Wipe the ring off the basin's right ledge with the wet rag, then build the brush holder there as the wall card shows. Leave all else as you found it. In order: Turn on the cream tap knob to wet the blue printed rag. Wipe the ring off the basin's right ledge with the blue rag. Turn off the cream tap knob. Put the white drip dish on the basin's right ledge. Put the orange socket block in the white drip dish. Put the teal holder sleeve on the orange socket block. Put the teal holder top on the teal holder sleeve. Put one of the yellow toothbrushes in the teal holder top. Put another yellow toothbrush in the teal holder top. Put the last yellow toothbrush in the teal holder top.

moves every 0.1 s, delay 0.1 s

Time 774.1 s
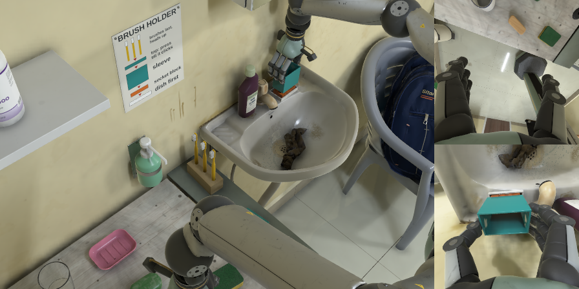C548 R556764565496600505430500429075t500451645i523544647m500544647r477543647e614674512 L488726343501600501551499586126t500576645i523426647m500426647r477426647e544628297

R502501499
hold
hold
hold
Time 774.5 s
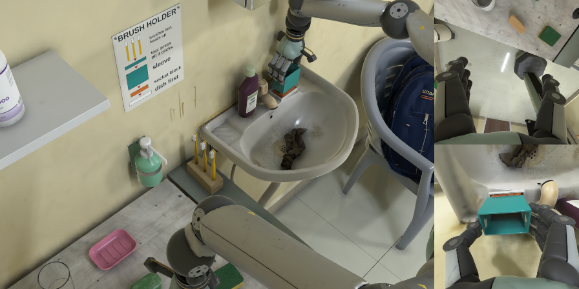C548 R556765566495600505430500429075t500451645i523544647m500544647r477543647e614675512 L488726343501600501551499586126t500576645i523426647m500426647r477426647e544628297

hold
hold
R502499498
R502499497
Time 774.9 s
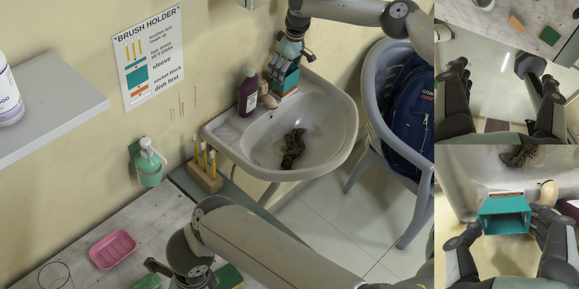C548 R556765566495600505430500429075t500451645i523544647m500544647r477543647e614675512 L488726343501600501551499586126t500576645i523426647m500426647r477426647e544628297

hold
hold
hold
R504501498500500501500
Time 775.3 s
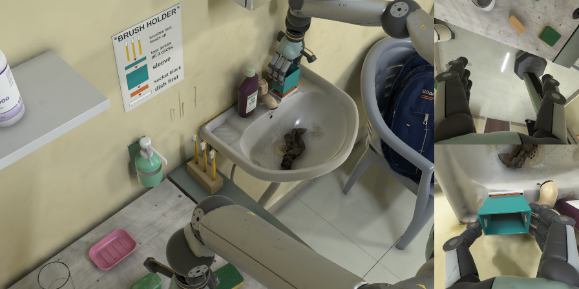C548 R556765565495600505430500429075t500451645i523544647m500544647r477543647e614675512 L488726343501600501551499586126t500576645i523426647m500426647r477426647e544628297

R506504497501500504500
R506503497502500506500
R504501498501500505500
R502501499
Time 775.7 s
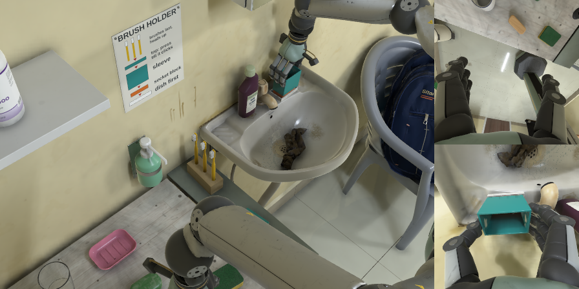C548 R557766565491599507430498429075t500451645i523544647m500544647r477543647e623674516 L488726343501600501551499586126t500576645i523426647m500426647r477426647e544628297

R498502499
R495501498
R497502498
R501503499
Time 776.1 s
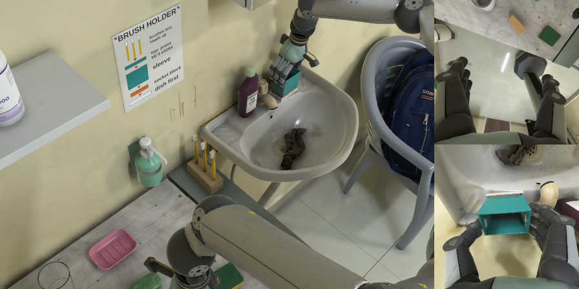C548 R556767564489599506430497429075t500451645i523544647m500544647r477543647e623675517 L488726343501600501551499586126t500576645i523426647m500426647r477426647e544628297

R504502500
R506501500
R504502500500500498500
R499503499499500496500
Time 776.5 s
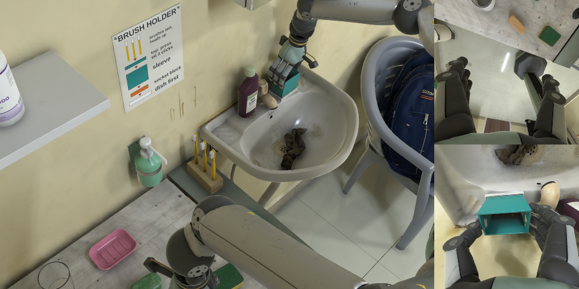C548 R557769565489599506430497429075t500451645i523544647m500544647r477543647e623675517 L488726343501600501551499586126t500576645i523426647m500426647r477426647e544628297

R496504499499500496500
R497504499500500497500
R501504499500501498500
R502504499
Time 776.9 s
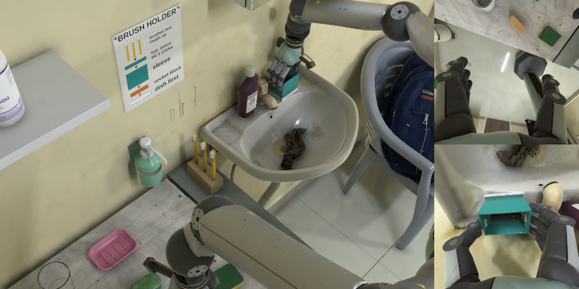C548 R556771565494600505430500429075t500451645i523544647m500544647r477543647e615678513 L488726343501600501551499586126t500576645i523426647m500426647r477426647e544628297

R502505499500500499500
R503498499500500500500
hold
R502500499
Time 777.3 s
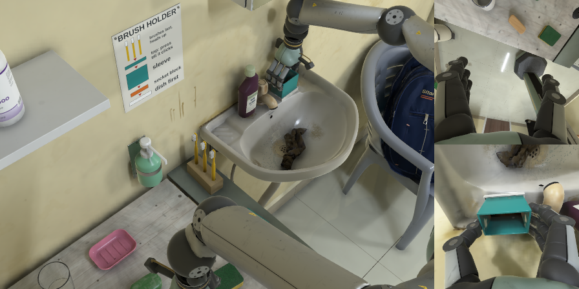C548 R556771565495600505430500429075t500451645i523544647m500544647r477543647e613679511 L488726343501600501551499586126t500576645i523426647m500426647r477426647e544628297

hold
hold
hold
Rt500509500i500495500m500496500r500495500
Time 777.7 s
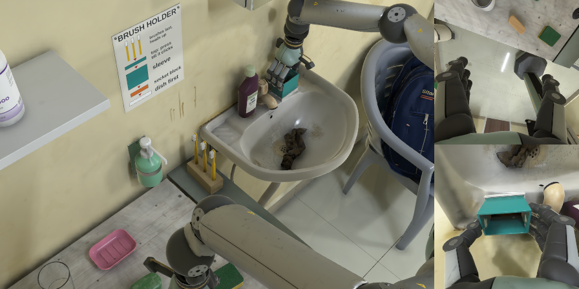C548 R556771565495600505429500429075t500451645i523544647m500544647r477543647e614679512 L488726343501600501551499586126t500576645i523426647m500426647r477426647e544628297

Rt500502500i500499500m500499500r500499500
Rt500499500i500501500m500501500r500501500
hold
Rt500499500i500501500m500501500r500501500
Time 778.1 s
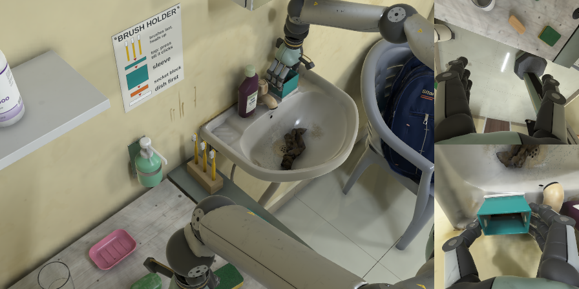C548 R556771565495600505429500429077t500450645i523545647m500545647r477544647e614679512 L488726343501600501551499586126t500576645i523426647m500426647r477426647e544628297

Ri500501500m500502500r500501500
Rt500496500i500505500m500504500r500505500
Rt500493500i500508500m500508500r500509500
Rt500494500
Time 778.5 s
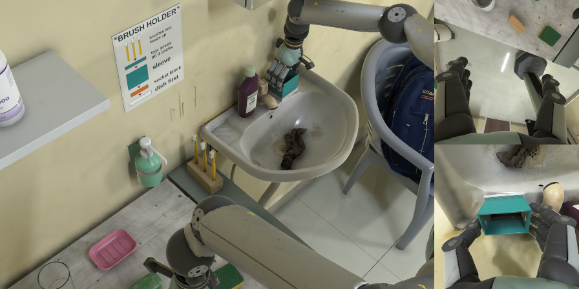C548 R556771565495600505429500429080t500448645i523546647m500547647r477546647e614679512 L488726343501600501551499586126t500576645i523426647m500426647r477426647e544628297

Rt500498500
hold
hold
hold
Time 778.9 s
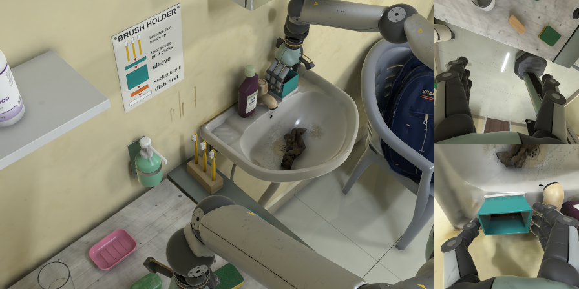C548 R556771565495600505429500429091t500444645i523553647m500553647r477553647e614679512 L488726343501600501551499586126t500576645i523426647m500426647r477426647e544628297

hold
hold
hold
R502496499
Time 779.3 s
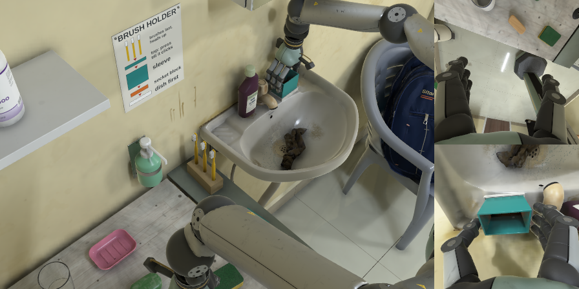C548 R556771565495600505429500429091t500444645i523553647m500553647r477553647e614679512 L488726343501600501551499586126t500576645i523426647m500426647r477426647e544628297

R502490499
R504482498500498500500
R508473496500495500500
R511472492500492500500
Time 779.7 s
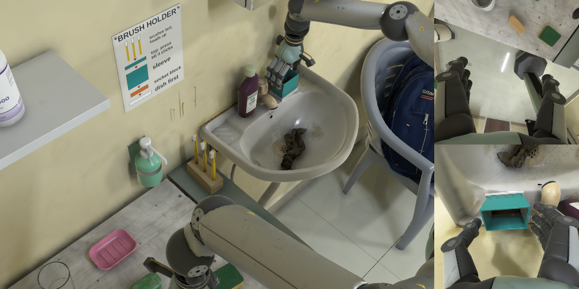C548 R556767565495600505430500428091t500444645i523553647m500553647r477553647e615676513 L488726343501600501551499586126t500576645i523426647m500426647r477426647e544628297

R508479485500489500500
R503490475500488499500
R496501463500485498500
R491507454500484498500
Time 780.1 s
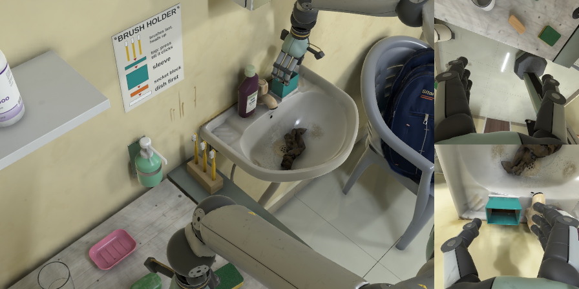C548 R558758559495600505442501419091t500444645i523553647m500553647r477553647e624668516 L488726343501600501551499586126t500576645i523426647m500426647r477426647e544628297

R488509449500482499500
R487507449500482499500e493496496
R487506450500483499500e487495493
R486505449500483499500
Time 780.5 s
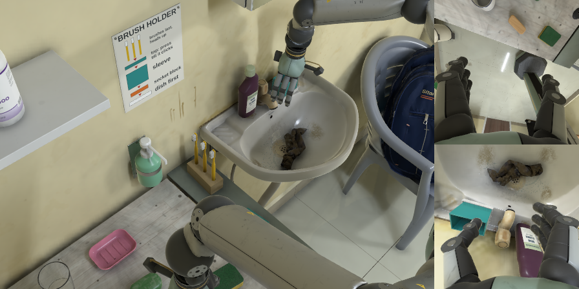C548 R553762538496600504465502406091t500444645i523553647m500553647r477553647e625666516 L488726343501600501551499586126t500576645i523426647m500426647r477426647e544628297

R485504449500482499500
R484503450500482499500
R484503451500482499500
R484503450499482499500
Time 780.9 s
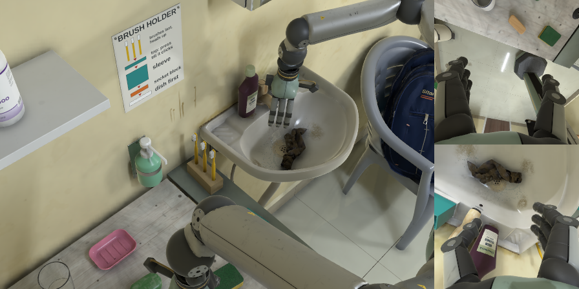C548 R546764516496600504491503400091t500444645i523553647m500553647r477553647e618665513 L488726343501600501551499586126t500576645i523426647m500426647r477426647e544628297

R484502450499482499500e473497481
R484502451500482499500
R485504453500483499500
R487509452499482499500
